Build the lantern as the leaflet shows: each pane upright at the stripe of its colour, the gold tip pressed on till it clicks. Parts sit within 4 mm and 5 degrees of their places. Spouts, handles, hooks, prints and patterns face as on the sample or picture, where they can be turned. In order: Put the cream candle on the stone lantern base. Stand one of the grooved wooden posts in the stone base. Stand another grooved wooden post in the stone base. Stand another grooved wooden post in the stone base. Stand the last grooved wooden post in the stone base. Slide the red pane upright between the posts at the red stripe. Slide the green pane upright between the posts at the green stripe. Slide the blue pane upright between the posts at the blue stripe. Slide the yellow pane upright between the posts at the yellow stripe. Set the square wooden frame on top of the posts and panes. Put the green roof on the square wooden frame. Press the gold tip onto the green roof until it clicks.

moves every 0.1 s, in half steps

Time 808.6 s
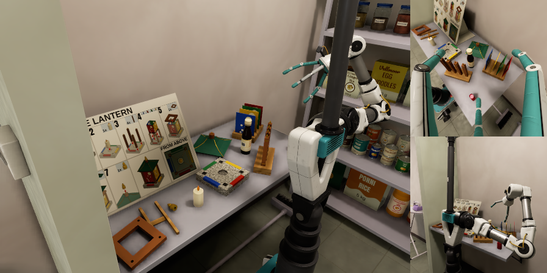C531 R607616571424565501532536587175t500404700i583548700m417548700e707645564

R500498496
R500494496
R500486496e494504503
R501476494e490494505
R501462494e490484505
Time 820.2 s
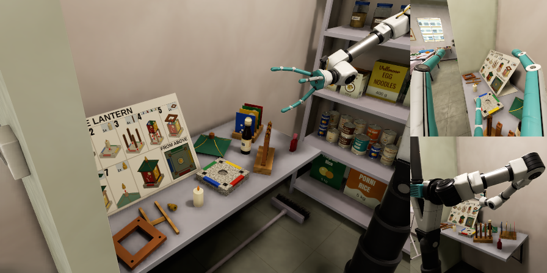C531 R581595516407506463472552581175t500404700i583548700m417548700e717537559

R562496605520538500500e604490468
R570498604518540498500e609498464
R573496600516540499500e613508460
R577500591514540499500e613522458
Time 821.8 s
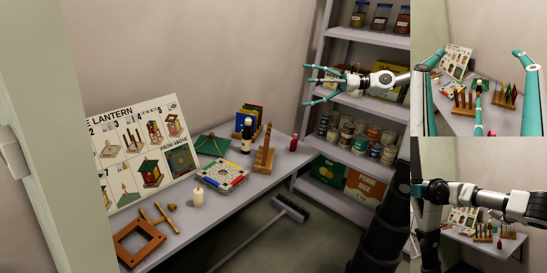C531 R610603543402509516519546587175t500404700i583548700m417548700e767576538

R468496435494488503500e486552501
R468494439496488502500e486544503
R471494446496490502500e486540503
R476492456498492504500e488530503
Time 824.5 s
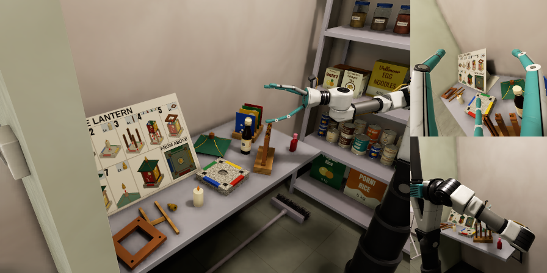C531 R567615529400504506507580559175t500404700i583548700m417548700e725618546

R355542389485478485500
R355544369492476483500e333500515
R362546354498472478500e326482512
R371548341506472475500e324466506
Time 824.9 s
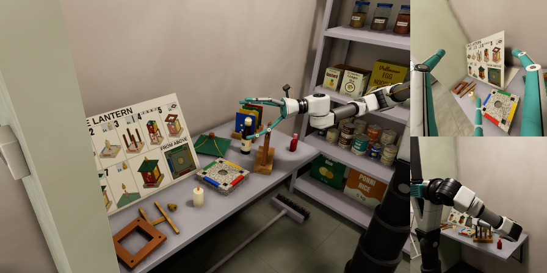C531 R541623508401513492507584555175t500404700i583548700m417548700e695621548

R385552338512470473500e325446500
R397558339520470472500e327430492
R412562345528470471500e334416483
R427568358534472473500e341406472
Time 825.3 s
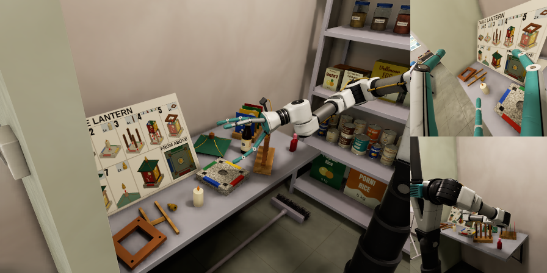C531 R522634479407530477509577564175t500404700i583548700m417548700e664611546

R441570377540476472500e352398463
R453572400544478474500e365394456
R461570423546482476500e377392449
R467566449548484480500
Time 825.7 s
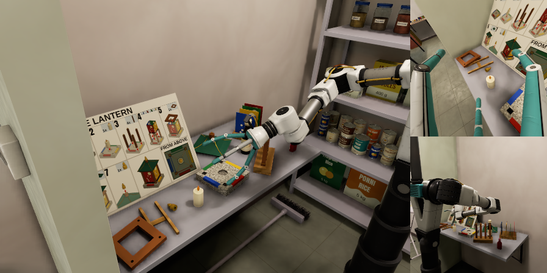C531 R513648461417549474509557582175t500404700i583548700m417548700e640595538

R471560471549486481500
R473550488549490483500
R474540504547492486500
R475530514545494490500e438420435
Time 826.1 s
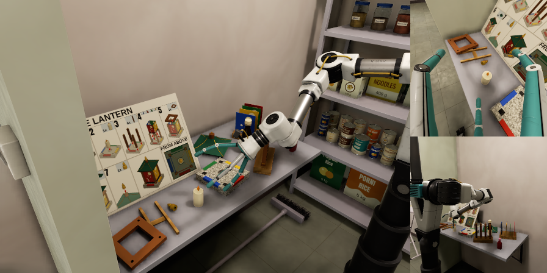C531 R509659458424563485507531595175t500404700i583548700m417548700e625579528

R476522522541496492500e448424436
R480514524536498495500
R482506524530500495500
R486504519524500496500
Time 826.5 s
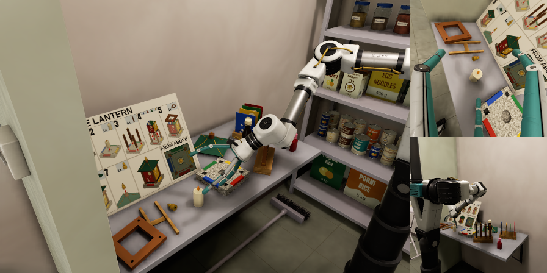C531 R505663464426567498506509599175t500404700i583548700m417548700e617568518

R487500515518500496500
R493498509512500499500
hold
hold
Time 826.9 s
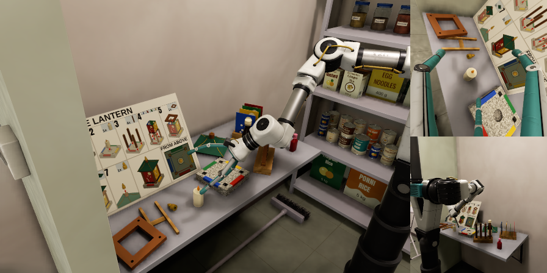C531 R504663467427568504506500600175t500404700i583548700m417548700e615565514

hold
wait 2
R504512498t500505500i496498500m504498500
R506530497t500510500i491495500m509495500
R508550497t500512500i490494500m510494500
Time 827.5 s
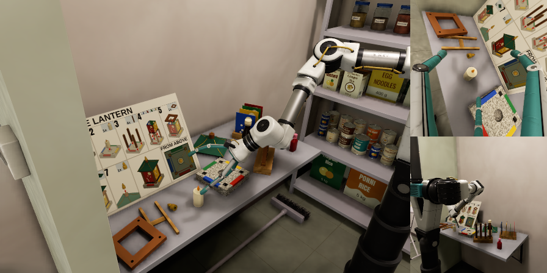C531 R504665467427568504506500600167t500410700i578545700m422545700e615566514

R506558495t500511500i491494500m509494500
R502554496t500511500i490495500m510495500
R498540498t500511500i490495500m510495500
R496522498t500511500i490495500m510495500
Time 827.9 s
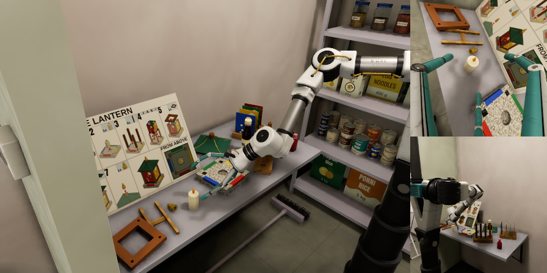C531 R504674466427568504505500600136t500426700i564538700m436538700e615574513

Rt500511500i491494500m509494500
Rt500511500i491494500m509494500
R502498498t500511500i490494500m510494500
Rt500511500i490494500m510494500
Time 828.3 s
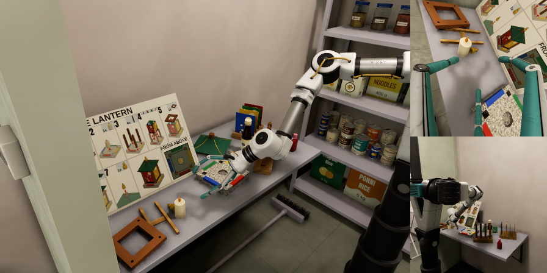C531 R504676466427568504506500600107t500441700i552530700m448530700e615576513

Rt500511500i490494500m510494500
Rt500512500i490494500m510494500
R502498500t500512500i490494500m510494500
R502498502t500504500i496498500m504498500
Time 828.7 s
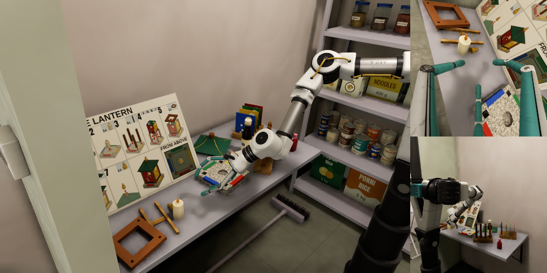C531 R504676466427568504506500600080t500455700i541523700m459523700e615576513

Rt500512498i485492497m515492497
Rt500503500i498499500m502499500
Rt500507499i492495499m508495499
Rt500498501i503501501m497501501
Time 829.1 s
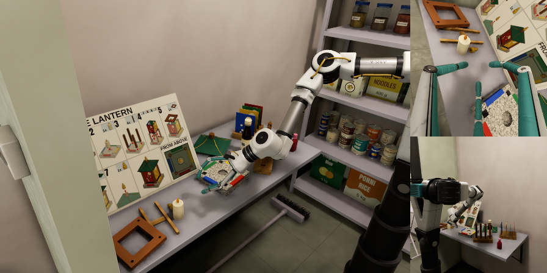C531 R504676467427568504506500600059t500464699i531518699m469518699e615576513

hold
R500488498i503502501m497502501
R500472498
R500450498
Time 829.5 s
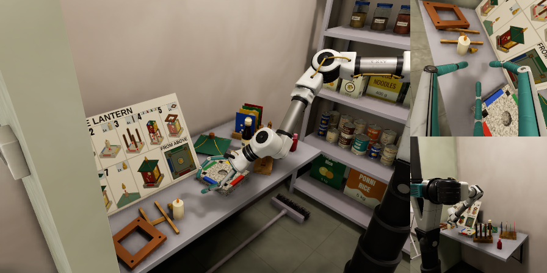C531 R504674467427568504506500600062t500463700i533519700m467519700e615574513

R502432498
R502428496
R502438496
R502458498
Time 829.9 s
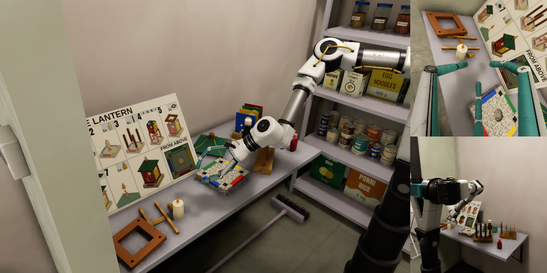C531 R504663467427568504506500600062t500463700i533519700m467519700e615564514

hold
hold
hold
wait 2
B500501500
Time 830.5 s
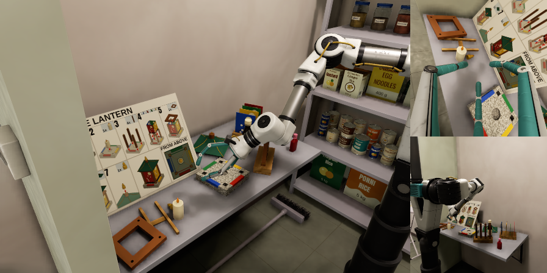C531 R504661467427568504506500600062t500463700i533519700m467519700e615562514

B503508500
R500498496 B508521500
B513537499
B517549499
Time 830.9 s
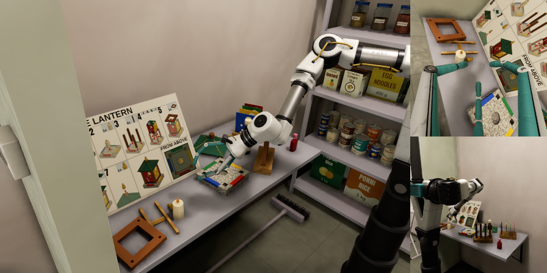C531 R499660465426568504506501600062t500463700i533519700m467519700e607562510

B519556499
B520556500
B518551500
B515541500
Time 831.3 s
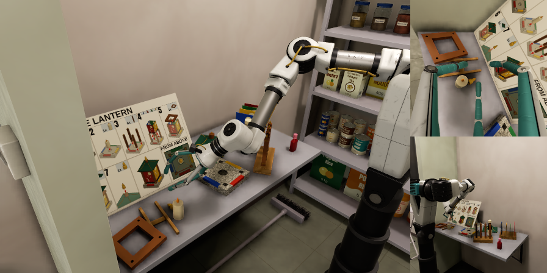C531 R473661453427569504506500600062t500463700i533519700m467519700e585562500

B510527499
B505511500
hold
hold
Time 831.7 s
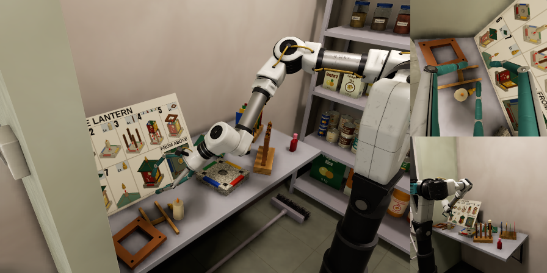C531 R466661451427569505506500600062t500463700i533519700m467519700e579561501

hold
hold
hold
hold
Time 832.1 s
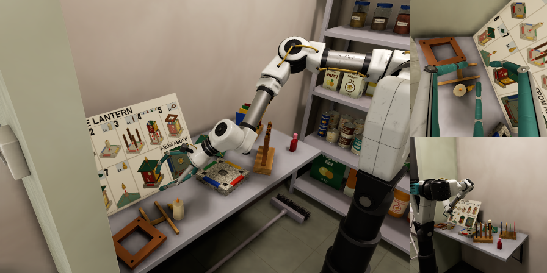C531 R469660453427568504506500600062t500463700i533519700m467519700e579562500

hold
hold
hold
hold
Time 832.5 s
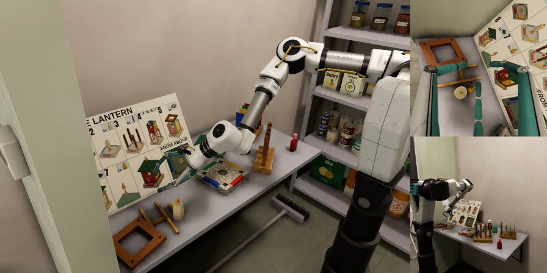C531 R467661452427568504506500600062t500463700i533519700m467519700e578562499

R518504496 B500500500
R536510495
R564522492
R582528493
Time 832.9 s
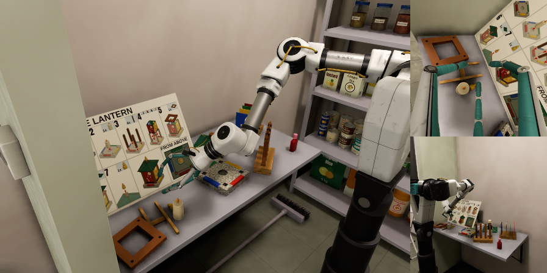C531 R472662451427568504506500600062t500463700i533519700m467519700e580562501

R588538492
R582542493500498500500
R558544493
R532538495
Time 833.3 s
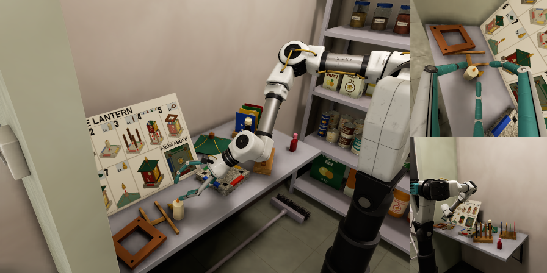C531 R486669450427568504505500600062t500463700i533519700m467519700e583567507

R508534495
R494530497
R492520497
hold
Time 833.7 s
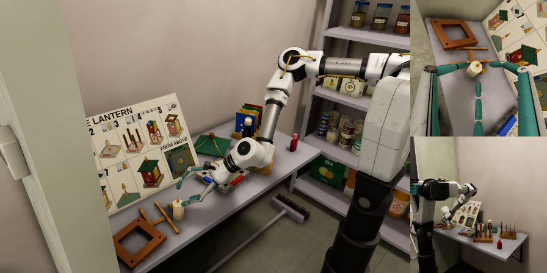C531 R487675450427568504505500600062t500463700i533519700m467519700e583572506

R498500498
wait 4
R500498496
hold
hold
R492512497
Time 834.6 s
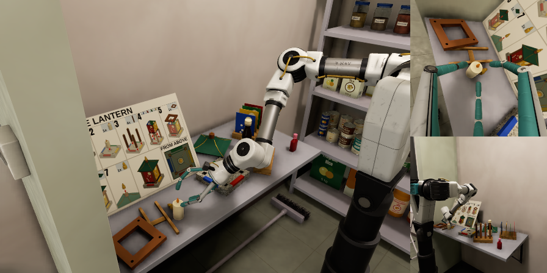C531 R486675450427568504505500600062t500463700i533519700m467519700e583572506

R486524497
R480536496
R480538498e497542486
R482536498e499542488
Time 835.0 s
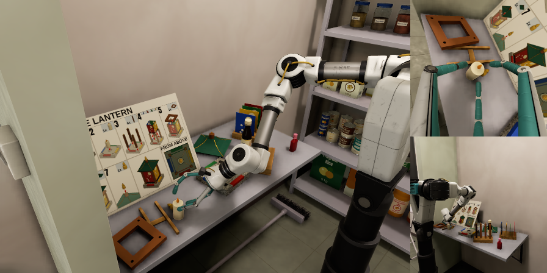C531 R483681450427568504505500600062t500463700i533519700m467519700e582577504

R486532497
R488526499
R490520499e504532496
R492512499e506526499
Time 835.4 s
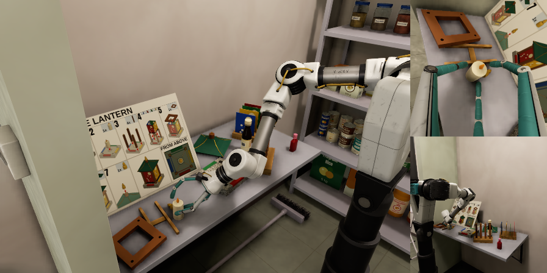C531 R481686450427568504505500600062t500463700i533519700m467519700e582582502

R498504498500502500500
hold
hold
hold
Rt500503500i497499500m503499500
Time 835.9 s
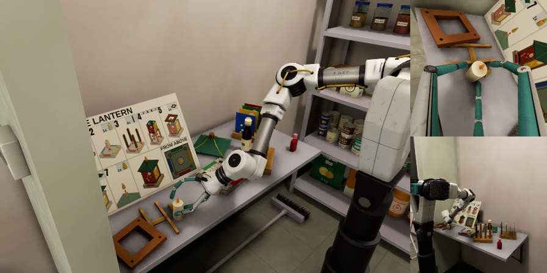C531 R480686450427568504506500600062t500463700i533519700m467519700e582584502

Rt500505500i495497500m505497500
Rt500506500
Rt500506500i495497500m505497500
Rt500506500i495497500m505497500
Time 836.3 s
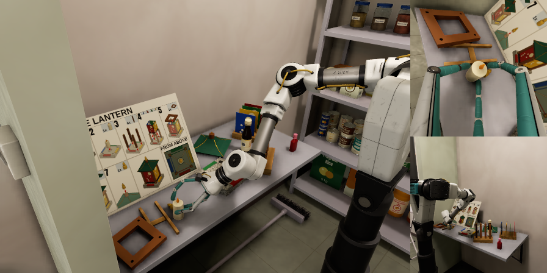C531 R480686450427568504506500600048t500471700i526515700m473515700e582584502

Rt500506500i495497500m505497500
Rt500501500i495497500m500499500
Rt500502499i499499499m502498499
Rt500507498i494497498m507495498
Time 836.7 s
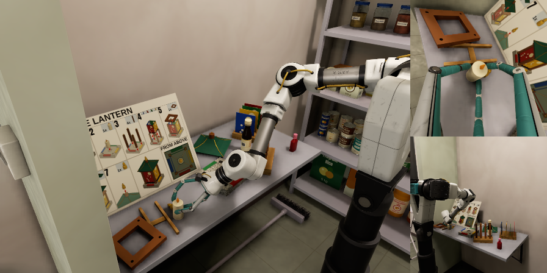C531 R480686450427568504506500600044t500472700i523513700m474515700e582584502

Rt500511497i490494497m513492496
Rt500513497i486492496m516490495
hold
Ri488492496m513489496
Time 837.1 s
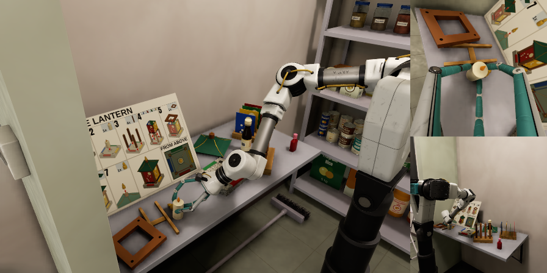C531 R480686450427568504506500600040t500474699i521513699m477516699e582584502

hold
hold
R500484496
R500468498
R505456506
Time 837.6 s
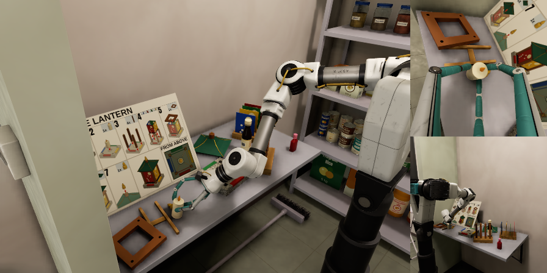C531 R480683450427568504506500600039t500474699i521513699m478514699e582582503

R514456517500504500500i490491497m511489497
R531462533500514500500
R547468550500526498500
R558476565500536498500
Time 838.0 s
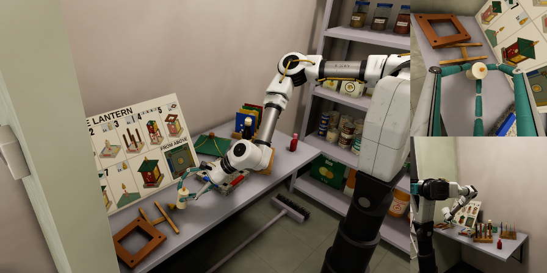C531 R485678455428568509513500599039t500473699i520513699m477514699e584576507

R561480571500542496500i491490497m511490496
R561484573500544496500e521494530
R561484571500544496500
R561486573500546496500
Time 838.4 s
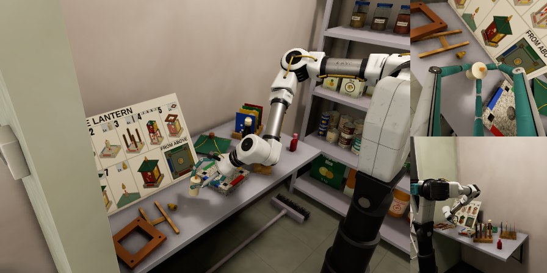C531 R497675471435570528540501592039t500473699i521512699m478514699e588574513

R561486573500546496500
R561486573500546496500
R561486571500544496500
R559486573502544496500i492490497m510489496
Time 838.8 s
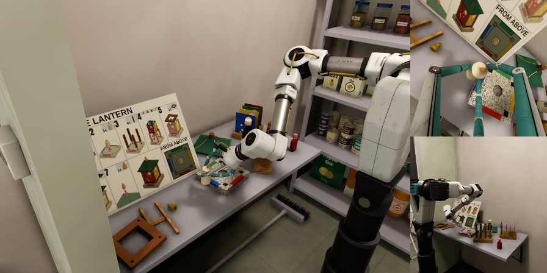C531 R509673485446572544563500578039t500473699i521512699m478514699e591573517

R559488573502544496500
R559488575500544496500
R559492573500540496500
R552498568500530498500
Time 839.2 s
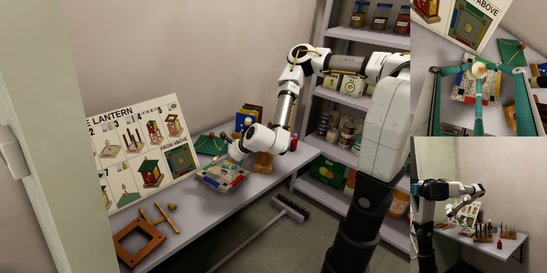C531 R520671499460573555580499560039t500473700i521512699m478513699e596572522

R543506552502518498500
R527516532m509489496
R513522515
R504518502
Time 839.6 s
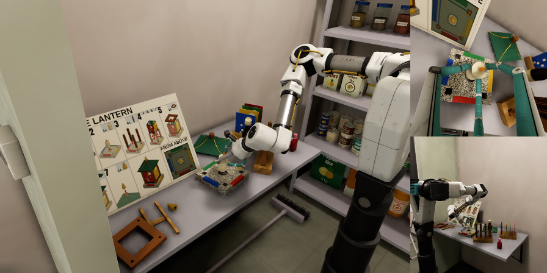C531 R525674506464573558583498555039t500473700i521512699m478513699e599573525

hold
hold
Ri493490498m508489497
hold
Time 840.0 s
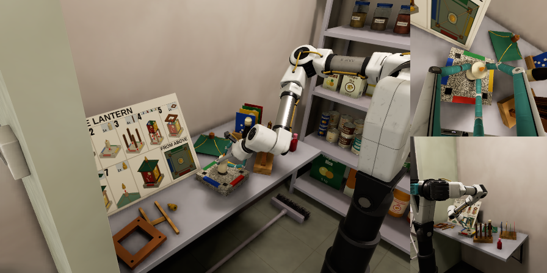C531 R525675506464573558583498555039t500473700i521512699m478513699e599574525

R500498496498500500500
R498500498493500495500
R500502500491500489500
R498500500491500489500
